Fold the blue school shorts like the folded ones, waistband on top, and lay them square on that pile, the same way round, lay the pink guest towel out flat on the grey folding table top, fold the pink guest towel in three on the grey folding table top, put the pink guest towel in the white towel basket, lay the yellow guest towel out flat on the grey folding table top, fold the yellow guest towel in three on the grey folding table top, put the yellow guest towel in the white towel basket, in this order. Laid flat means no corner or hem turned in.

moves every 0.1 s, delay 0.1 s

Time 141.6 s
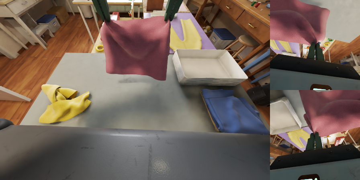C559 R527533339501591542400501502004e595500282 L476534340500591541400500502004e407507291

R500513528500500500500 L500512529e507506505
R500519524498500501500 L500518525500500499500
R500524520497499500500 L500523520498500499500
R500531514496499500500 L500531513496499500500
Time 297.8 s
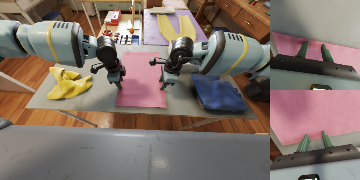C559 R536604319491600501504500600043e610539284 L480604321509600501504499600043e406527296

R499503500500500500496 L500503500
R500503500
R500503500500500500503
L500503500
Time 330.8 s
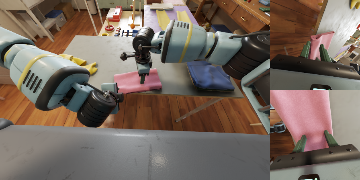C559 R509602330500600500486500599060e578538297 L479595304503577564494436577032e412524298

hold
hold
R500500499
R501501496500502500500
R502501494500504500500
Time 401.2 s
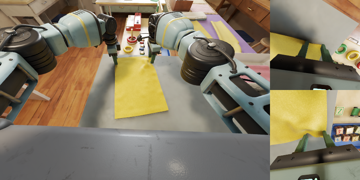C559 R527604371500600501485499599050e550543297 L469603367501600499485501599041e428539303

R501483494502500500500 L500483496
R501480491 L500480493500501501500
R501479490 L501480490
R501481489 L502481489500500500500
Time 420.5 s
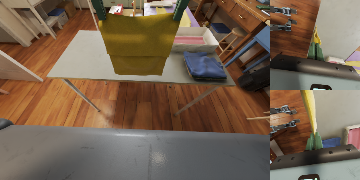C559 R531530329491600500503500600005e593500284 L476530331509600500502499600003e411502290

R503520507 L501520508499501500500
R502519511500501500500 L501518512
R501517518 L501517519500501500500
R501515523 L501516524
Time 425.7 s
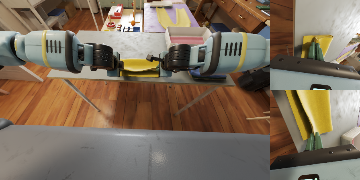C559 R533597342492581557502443582005e608531285 L478597344509581557501442582003e401532294

R499508491506500500500 L499509491506500500500
R500504495504500500500 L500504495e502501501
Re500500500 L500502498501500500500
R500500500
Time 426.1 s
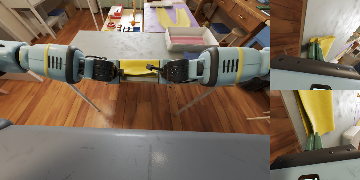C559 R533600339492576564501436577005e609535285 L478600340510576564501436577003e400535294

hold
hold
hold
R500499499500500500525 L500498499500500500527
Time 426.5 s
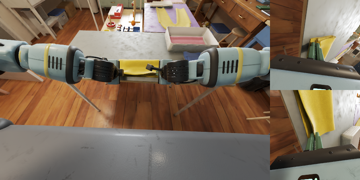C559 R533600339492576564501436577005e609534285 L478601340510576564501436577003e400534294

R500498498 L501497498
R500497498 L501497497
R500498498 L501498497
R500499498
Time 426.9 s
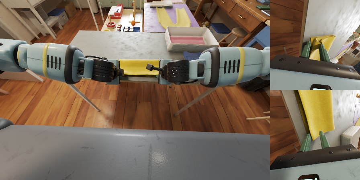C559 R533599338492576564501436577030e609534285 L478599339510577564501436577030e400534294

hold
hold
hold
R500497497 L499496496
R500493493 L499493492
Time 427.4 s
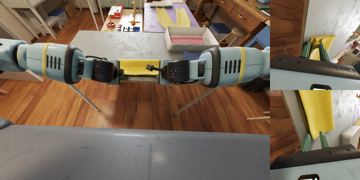C559 R533599338492576564501436577030e609534285 L478599338510576564501436577030e400534294

R500490490 L500491490
R499490489500499500500 L500490489
R500491490 L499491490
R500492492 L499493491
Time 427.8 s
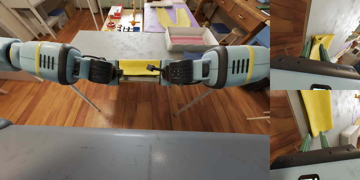C559 R533596334492576564501436577030e610532284 L478596334510576564501436577030e399532294

R500496495 L500496494
R500499498
hold
hold
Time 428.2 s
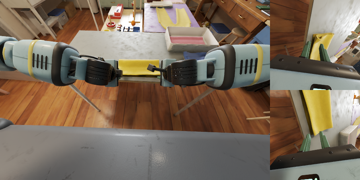C559 R533594331492576564501436577030e611531283 L478594332510576564501436577030e398531293

R500496503495501499540 L499496504497499501540
R501492506491502498540 L499491508492499502540
R501490509489502498540e493484504 L499489511489499503540
R501491510487502498539 L498491512488499503536
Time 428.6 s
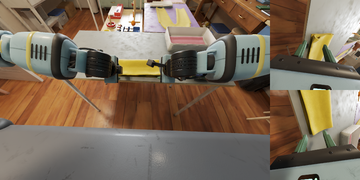C559 R534592333494582557501443582058e610529284 L477591334507581558501442581061e399529293

R501492512486502497500 L499492514487498503500
R501494514485502497500 L499494518485498503500
R502497517484502498500 L500497521484499503500
R502499520484501498500 L500499524485499503500
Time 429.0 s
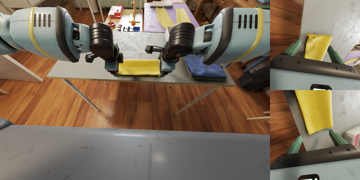C559 R534588339499592539502461592090e605524286 L477588341502592539502461592090e403525295

R501503524484500499500 L501502529485499502500
R501506528483500500500 L501506533484500501500e530507511
R501509526484500500500 L500509531484500500500
R501511521485500501500 L500511526486500500500
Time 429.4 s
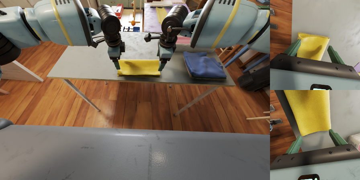C559 R534590349500599514502486599090e595526291 L477590353500599515502485599090e413527299

R501517511489500501500 L500517512490500500500
R500521502494500500500 L499521500494500500500
R500523498 L498521490
R500520498 L499518487
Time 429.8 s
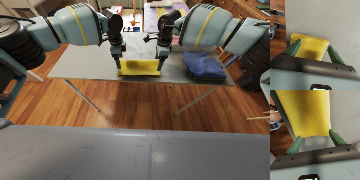C559 R534598353500600499502501600090e585532295 L477598356500600500502500600090e423534302

R500512499 L499511491
L500504496
hold
L500501500499500500500
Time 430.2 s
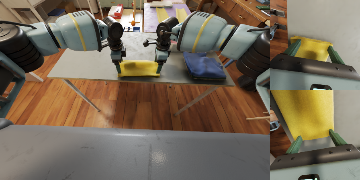C559 R534603353500600500502500600090e585535296 L477602353500600501502499600090e420536301

hold
hold
hold
R501501500
L500501500
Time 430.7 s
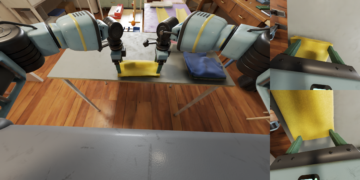C559 R534602353500600500502500600090e585535296 L477602353500600500502500600090e421536302

R500502500 L500502500
hold
hold
R500501500 L500501500
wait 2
R501495501 L500496500
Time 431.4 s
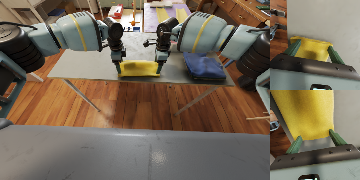C559 R534603353500600500502500600090e585535296 L477602353500600500502500600090e421536302

R501489501 L500491501
R500486502 L501488503
R497487504 L503488505
R494489507 L507489507
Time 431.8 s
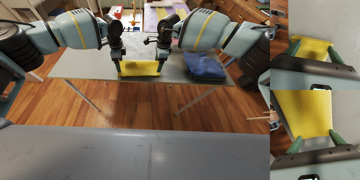C559 R535599353500600500502500600090e585534295 L477599354500600500502500600090e421535302

R493491508 L509492508500500501500
R496495505 L506496506
hold
hold
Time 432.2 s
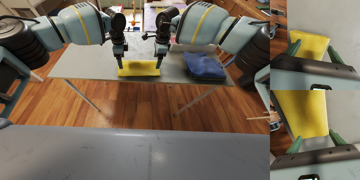C559 R532595356500600500502500600090e581532296 L480596356499600500502500600090e426534302

hold
R499505500500501500466 L501504499500500500466
R498509500 L502508499
R497512499 L503511498500500499500
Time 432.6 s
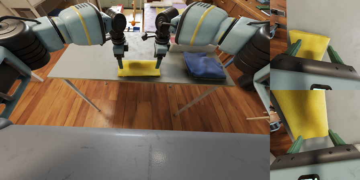C559 R532597356500600500502500600079e581533296 L481597356499600500502500600080e426534302

R496513498 L504511498
R496513498 L503511498
R497510499 L503509499
R498505500 L502505500
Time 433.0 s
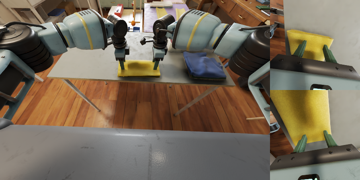C559 R531602355500600500503500600056e580536297 L482601356500600500502500600056e426537302

hold
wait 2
R500501499 L500501500
hold
R500501500
